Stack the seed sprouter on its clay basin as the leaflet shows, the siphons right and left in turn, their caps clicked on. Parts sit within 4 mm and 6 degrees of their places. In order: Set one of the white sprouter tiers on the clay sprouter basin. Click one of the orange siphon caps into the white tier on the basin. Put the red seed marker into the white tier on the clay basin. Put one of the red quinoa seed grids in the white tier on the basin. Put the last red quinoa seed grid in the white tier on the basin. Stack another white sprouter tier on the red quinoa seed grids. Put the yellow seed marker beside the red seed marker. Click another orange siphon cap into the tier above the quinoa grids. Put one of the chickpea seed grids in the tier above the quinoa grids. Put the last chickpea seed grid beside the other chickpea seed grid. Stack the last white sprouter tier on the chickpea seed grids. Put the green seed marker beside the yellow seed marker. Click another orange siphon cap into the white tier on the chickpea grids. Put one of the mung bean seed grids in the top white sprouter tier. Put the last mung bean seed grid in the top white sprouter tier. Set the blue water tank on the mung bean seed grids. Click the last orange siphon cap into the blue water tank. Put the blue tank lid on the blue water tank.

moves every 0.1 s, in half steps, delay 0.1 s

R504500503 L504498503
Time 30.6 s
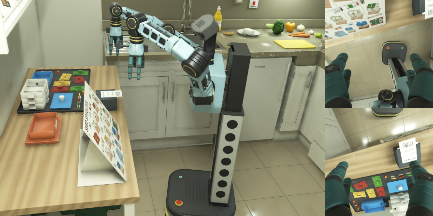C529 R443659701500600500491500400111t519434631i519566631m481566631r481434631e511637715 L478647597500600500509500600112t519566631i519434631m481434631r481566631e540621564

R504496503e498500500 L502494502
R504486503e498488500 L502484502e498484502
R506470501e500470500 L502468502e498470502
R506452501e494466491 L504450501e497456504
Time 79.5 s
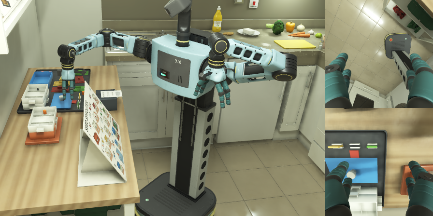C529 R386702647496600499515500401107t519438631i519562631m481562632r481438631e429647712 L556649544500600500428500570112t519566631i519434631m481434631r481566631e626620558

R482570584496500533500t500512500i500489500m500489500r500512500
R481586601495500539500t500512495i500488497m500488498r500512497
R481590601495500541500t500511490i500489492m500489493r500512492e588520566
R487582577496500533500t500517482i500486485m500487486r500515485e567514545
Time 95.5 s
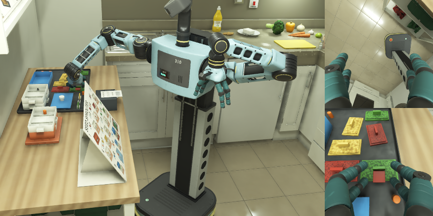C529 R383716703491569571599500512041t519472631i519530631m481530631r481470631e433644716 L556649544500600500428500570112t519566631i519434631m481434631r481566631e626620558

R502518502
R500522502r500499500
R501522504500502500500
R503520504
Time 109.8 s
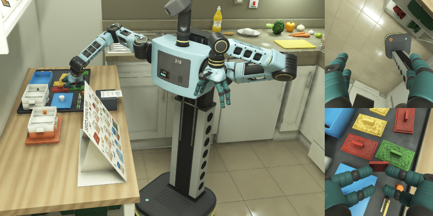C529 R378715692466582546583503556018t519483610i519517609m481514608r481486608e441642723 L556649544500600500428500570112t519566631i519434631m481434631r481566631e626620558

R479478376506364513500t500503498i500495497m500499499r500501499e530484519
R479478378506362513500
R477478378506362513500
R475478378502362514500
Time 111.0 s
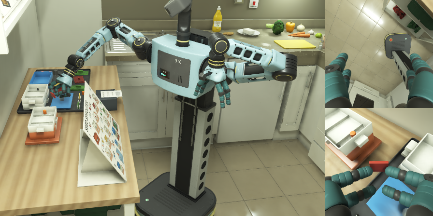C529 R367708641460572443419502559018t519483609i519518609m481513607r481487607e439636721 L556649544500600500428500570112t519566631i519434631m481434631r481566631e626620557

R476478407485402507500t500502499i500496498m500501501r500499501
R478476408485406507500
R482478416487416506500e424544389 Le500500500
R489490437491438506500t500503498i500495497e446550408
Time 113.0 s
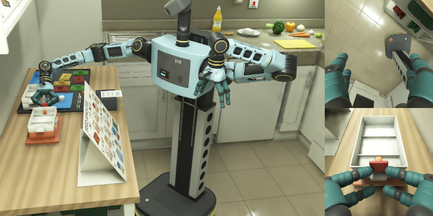C529 R362710617515563424402500481018t519483610i519517609m481514607r481486607e421663695 L556649544500600500428500570112t519566631i519434631m481434631r481566631e626620557

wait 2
R502498500t500502499i500497498
Rt500501500i500499500
Rt500499500i500501500m500501500r500499500
Rt500496500i500504500m500503500r500497500
Rt500494500i500506500m500506500r500494500
Rt500494500m500508501r500492501
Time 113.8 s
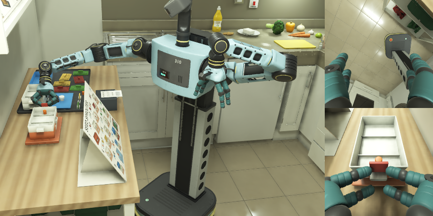C529 R362710617515563424402500481022t519481610i519519609m481516608r481484608e421663694 L556649544500600500428500570112t519566631i519434631m481434631r481566631e626620557

hold
Ri500502500
Rm500503501r500497501
R503494504
R501488508
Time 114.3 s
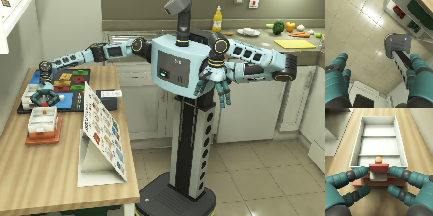C529 R362710617515563424402500481032t519476610i519524609m481523609r481477608e421663694 L556649544500600500428500570112t519566631i519434631m481434631r481566631e626620557

R500480510t500500499
R500474512
R500468510
R502466510
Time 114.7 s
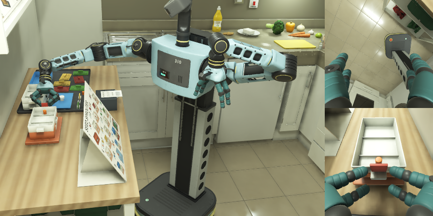C529 R362708618515563424402500481032t519476609i519524609m481524609r481476609e421662695 L556649544500600500428500570112t519566631i519434631m481434631r481566631e626620557

R503474506
hold
hold
hold
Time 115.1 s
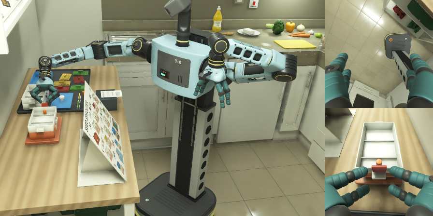C529 R362704619515563424402500481032t519476609i519524609m481524609r481476609e421660697 L556649544500600500428500570112t519566631i519434631m481434631r481566631e626620557

hold
R502488500502508500500
R502476500506522499500
R503468495516556497500
R509466492526586496500
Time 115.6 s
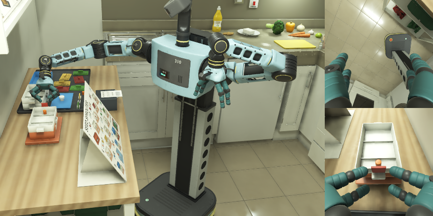C529 R362703619513564424401501484032t519476609i519524609m481524609r481476609e421658698 L556649544500600500428500570112t519566631i519434631m481434631r481566631e626620557

R516470489531606493500
R521472482529610493500
R519472479524612488500
R510474478514620477500
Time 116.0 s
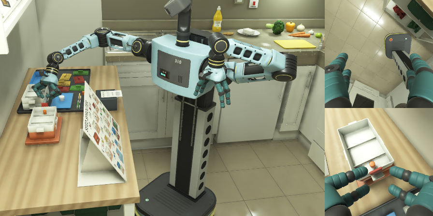C529 R362699619480576438406503533032t519476609i519524609m481524609r481476609e425643707 L556649544500600500428500570112t519566631i519434631m481434631r481566631e626620557

R501478482507630468500
R496480487502638463500
R496482489501640459500
R500484486503640457500
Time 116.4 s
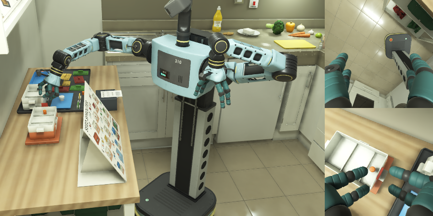C529 R363697616461585464445510583032t519476609i519524609m481524609r481476609e423653702 L556649544500600500428500570112t519566631i519434631m481434631r481566631e626620557

R503486483504640455500
R505488481504638455500
R507490481506636454500e474496358
R507492483506634454500e477464374
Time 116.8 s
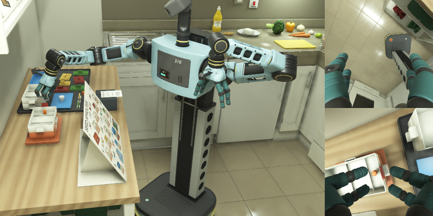C529 R362695615467594492519515597032t519476609i519524609m481524609r481476609e418666682 L556649544500600500428500570112t519566631i519434631m481434631r481566631e626620557

R506490485499634458500e481450398
R504486489488632466500
R503486491480620475500
R503490493479596483500
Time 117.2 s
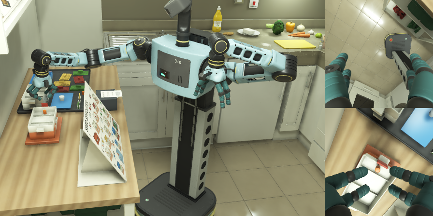C529 R363694612491599508580503560032t519476609i519524609m481524609r481476609e415661665 L556649544500600500428500570112t519566631i519434631m481434631r481566631e626620557

R501494496484566491500
R502498498
hold
hold
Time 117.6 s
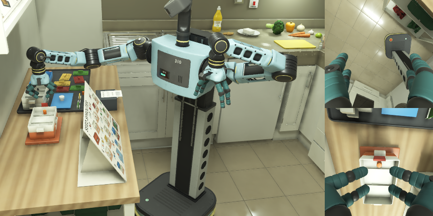C529 R363693611500600500598500521032t519476609i519524609m481524609r481476609e415660663 L556649544500600500428500570112t519566631i519434631m481434631r481566631e626620557

hold
R502498502
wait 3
R503498504
hold
hold
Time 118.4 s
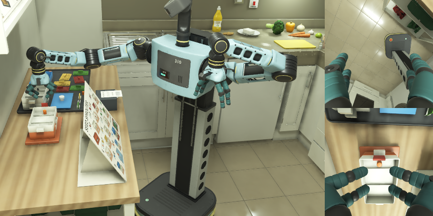C529 R363693611500600500598500519032t519476609i519524609m481524609r481476609e415660663 L556649544500600500428500570112t519566631i519434631m481434631r481566631e626620557

hold
hold
Rt500497503i500503503m500503503r500497503
Rt500482513i500519513m500519513r500481513
Rt500462516i500546515m500546515r500454515
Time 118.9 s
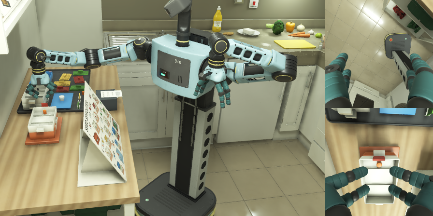C529 R363693611500600500598500519033t519475609i519525610m481525610r481475610e415660664 L556649544500600500428500570112t519566631i519434631m481434631r481566631e626620557

Rt500447506i500557505m500557505r500443505
Rt500449491i500552491m500552491r500448491
hold
hold
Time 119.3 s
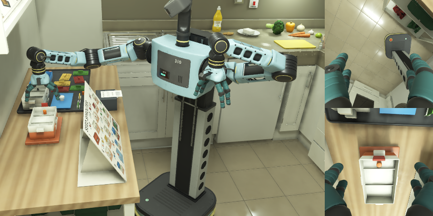C529 R363693611500600500598500519111t519420622i519579622m481579622r481421622e415660664 L556649544500600500428500570112t519566631i519434631m481434631r481566631e626620557

hold
Rt500499499
Rt500513509i500487509m500487509r500513509
Ri500487509m500487509r500513509
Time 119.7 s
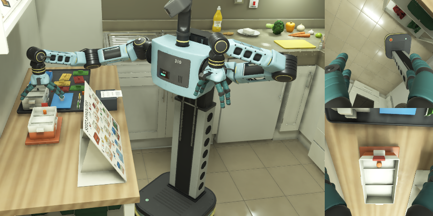C529 R363693611500600500598500519111t518407614i519593614m481591615r481409615e415660664 L556649544500600500428500570112t519566631i519434631m481434631r481566631e626620557

Rt500513508i500487508m500487508r500513508
Rt500511507i500490506m500491505r500509505
Rt500510506i500491505m500491505r500509505
Rt500513508i500487508m500487507r500513507
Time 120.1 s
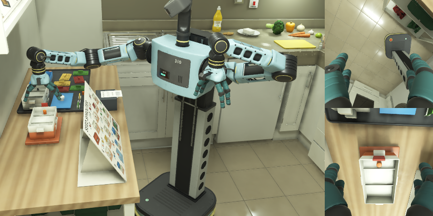C529 R363693611500600500598500519111t519424625i519578624m481577625r481423625e415660664 L556649544500600500428500570112t519566631i519434631m481434631r481566631e626620557

Rt500512505i500487506m500488506r500512506
Rt500512503i500488504m500489504r500511504
Rt500511501i500489502m500490502r500510502
Rt500512500i500487501m500487500r500513500
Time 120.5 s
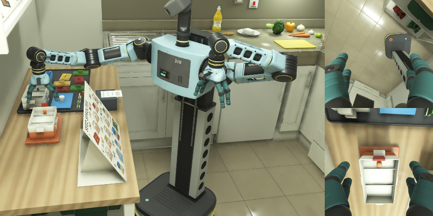C529 R363693611500600500598500519108t519439631i519564631m481564631r481436631e415660664 L556649544500600500428500570112t519566631i519434631m481434631r481566631e626620557

Rt500511500i500488500m500489500r500511500
Rt500511500i500489500m500490500r500510500
Rt500511500i500489500m500489500r500511500
Rt500511500i500489500m500489500r500511500
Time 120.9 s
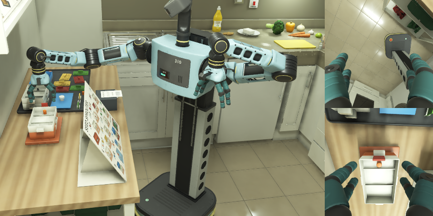C529 R363693611500600500598500519080t519453631i519550631m481551631r481450632e415660664 L556649544500600500428500570112t519566631i519434631m481434631r481566631e626620557

Rt500511500i500489500m500489500r500510500
Rt500511500i500489500m500489500r500511500
Rt500511500i500489500m500489500r500511500
Rt500505500i500489500m500489500r500511500
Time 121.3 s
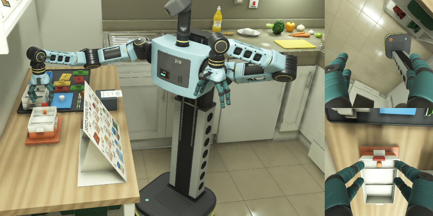C529 R363693611500600500598500519054t519467631i519537631m481538632r481462632e415660664 L556649544500600500428500570112t519566631i519434631m481434631r481566631e626620557

Rt500504500i500495500m500495500r500505500
Ri500495500m500495500r500505500
Rt500504499i500496499m500495499r500505499
Rt500507498i500491498m500490498r500510498
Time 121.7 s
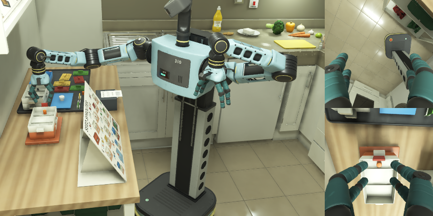C529 R363693611500600500598500519040t519472631i519529632m481530632r481470632e415660664 L556649544500600500428500570112t519566631i519434631m481434631r481566631e626620557

Rt500500499i500499500m500498500r500502500
Rt500498500m500501500
hold
hold
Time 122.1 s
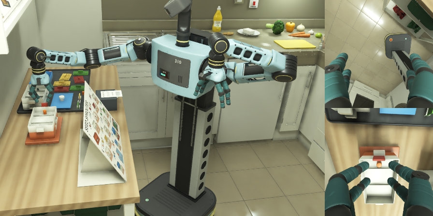C529 R363693611500600500598500519037t519474630i519527631m481526631r481474631e415660664 L556649544500600500428500570112t519566631i519434631m481434631r481566631e626620557

Rr500499500
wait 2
Re498494502
Re496482511
R502498502e491464518
Re492456524
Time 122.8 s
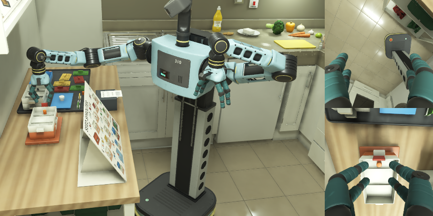C529 R363693611500600500598500519037t519473631i519527631m481527631r481473631e414660664 L556649544500600500428500570112t519566631i519434631m481434631r481566631e626620557

Re492452522
Re493452517
Re494452515
Re496452513
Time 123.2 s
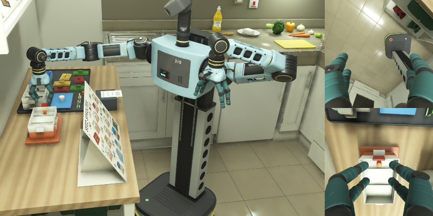C529 R363693611500600500598500519037t519473631i519527631m481527631r481473631e413653668 L556649544500600500428500570112t519566631i519434631m481434631r481566631e626620557

Re498456511
hold
hold
hold
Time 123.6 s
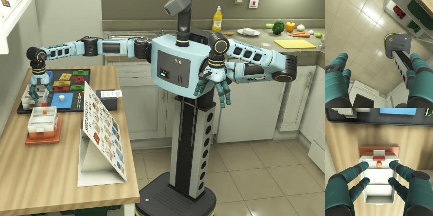C529 R363693611500600500598500519037t519473631i519527631m481527631r481473631e413646670 L556649544500600500428500570112t519566631i519434631m481434631r481566631e626620557

hold
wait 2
R502512500500502500500
R502526500
R502536500
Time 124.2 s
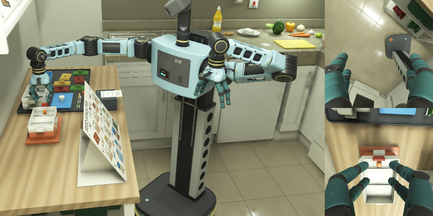C529 R363693611500600500598500519037t519473631i519527631m481527631r481473631e413645670 L556649544500600500428500570112t519566631i519434631m481434631r481566631e626620557

R502538500
R502536502
R502532502
R502522502
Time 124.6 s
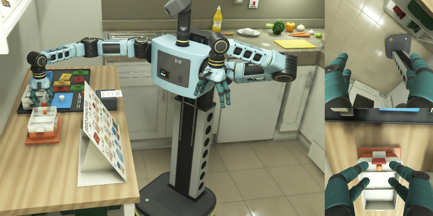C529 R363699611500600500598500518037t519473631i519527631m481527631r481473631e413647670 L556649544500600500428500570112t519566631i519434631m481434631r481566631e626620557

hold
hold
Rt500504501i500494500m500495500r500506500
hold
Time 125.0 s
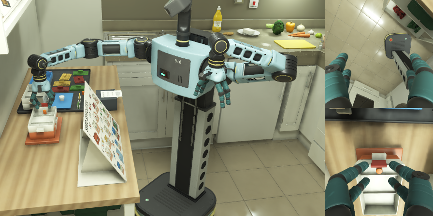C529 R363702611500600500598500518037t519473631i519527631m481527631r481473631e413648670 L556649544500600500428500570112t519566631i519434631m481434631r481566631e626620557

Rt500504500i500494500m500495500r500506500
Rt500506500i500495500m500495500r500505500
Rt500502500i500498500m500499500r500502500
Rt500504499i500493498m500495499r500506498
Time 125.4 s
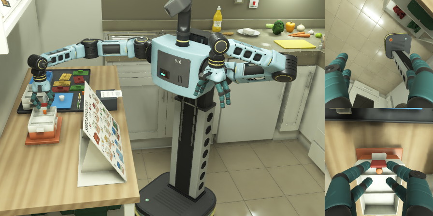C529 R363702611500600500598500518027t519478631i519522632m481522631r481479631e413648670 L556649544500600500428500570112t519566631i519434631m481434631r481566631e626620557

Rt500506498i500488496m500492498r500509497
hold
Rt500508498i500488496m500493498r500507498
hold
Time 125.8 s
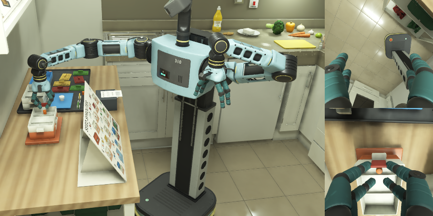C529 R363702611500600500598500518025t519479631i519521631m481515630r481487629e413648670 L556649544500600500428500570112t519566631i519434631m481434631r481566631e626620557

hold
R502480502
R504462499500504500500
R511450492498524500500
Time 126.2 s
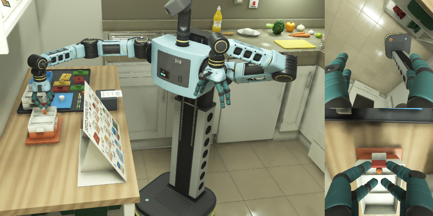C529 R363702611500600500598500518025t519479631i519521631m481511628r481491628e413648670 L556649544500600500428500570112t519566631i519434631m481434631r481566631e626620557

R519452483496548503500
R530464473494582503500
R538480463491606506500
R546492458491624506500e498496502
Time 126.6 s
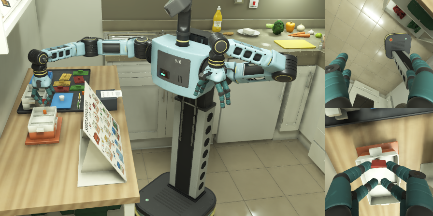C529 R366695609499600499600501498025t519479631i519521631m481511628r481491628e413646670 L556649544500600500428500570112t519566631i519434631m481434631r481566631e626620557

R547498453489632506500
R547498455489636506500
R544500458489636506500
R544504458489626506500
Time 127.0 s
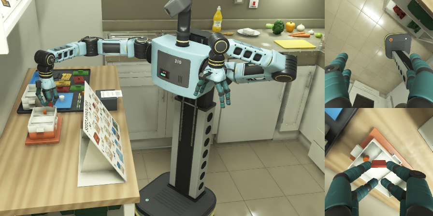C529 R372694602493600496576503436025t519479631i519521631m481511628r481491628e413646671 L556649544500600500428500570112t519566631i519434631m481434631r481566631e626620557

R542510458490608504500
R531524468492576503500
R521534482
R509530494
